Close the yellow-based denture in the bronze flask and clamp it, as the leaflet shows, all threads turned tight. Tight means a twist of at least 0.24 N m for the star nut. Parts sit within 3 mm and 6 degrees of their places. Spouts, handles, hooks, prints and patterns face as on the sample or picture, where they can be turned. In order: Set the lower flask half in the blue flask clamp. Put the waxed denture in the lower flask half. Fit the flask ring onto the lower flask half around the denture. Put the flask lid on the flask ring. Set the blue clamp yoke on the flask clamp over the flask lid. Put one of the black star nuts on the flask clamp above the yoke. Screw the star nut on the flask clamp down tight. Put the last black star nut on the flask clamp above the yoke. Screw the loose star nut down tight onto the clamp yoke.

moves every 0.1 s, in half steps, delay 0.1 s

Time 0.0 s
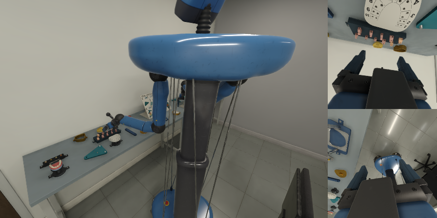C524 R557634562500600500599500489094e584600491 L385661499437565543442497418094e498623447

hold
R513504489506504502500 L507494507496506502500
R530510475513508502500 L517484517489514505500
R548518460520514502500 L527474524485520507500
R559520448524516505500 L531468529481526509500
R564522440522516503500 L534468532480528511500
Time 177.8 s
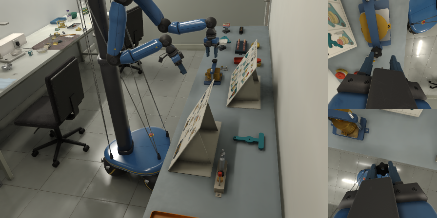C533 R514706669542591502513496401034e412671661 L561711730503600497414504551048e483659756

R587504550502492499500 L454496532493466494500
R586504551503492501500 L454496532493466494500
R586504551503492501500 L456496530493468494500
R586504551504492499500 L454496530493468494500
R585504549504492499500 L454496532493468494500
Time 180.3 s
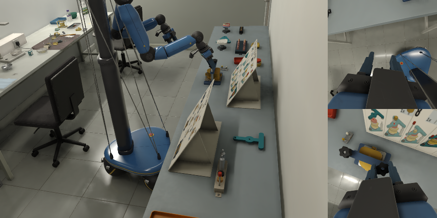C533 R559712695541591511527500404034e459671669 L503705773542591501450525417048e399667769

hold
hold
hold
R502502499 L500498500
R503506497
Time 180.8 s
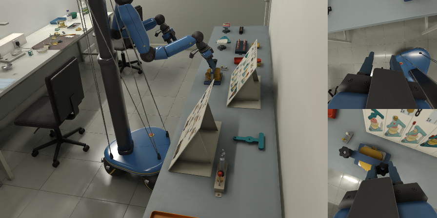C533 R559712695541591511527500404034e459671669 L502705774542591502452524416048e399667769

R501510497
R500512500
R500514500 L500500500
R500514500
R498514501
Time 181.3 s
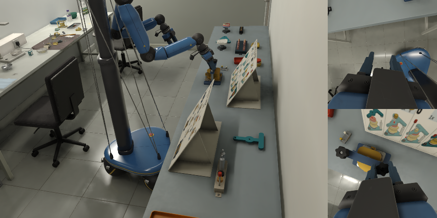C533 R560716695541591511527500404034e459671669 L502705774542591502452524416048e399667769

R498512501
R500506500
hold
hold
R498502501500500500510
hold
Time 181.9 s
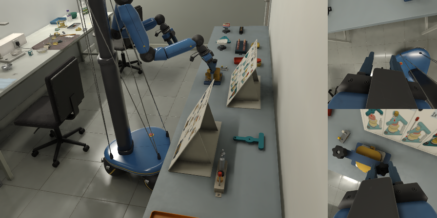C533 R560718695541591511527500404034e459671669 L502705774542591502452524416048e399667769

hold
R500500500
R500498500500500504500
R500498500496500512500
R499500498494500519500
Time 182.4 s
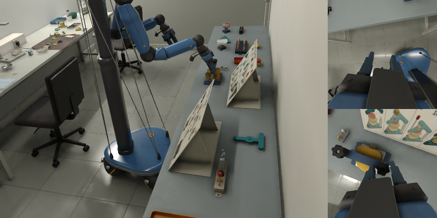C533 R559718695538592511527500404044e459671669 L502705774542591502452524416048e399667769

R497502499494500524500
R497502499494500528500
R497500499492500529500
R497498499491500527500
R496498500493500526500
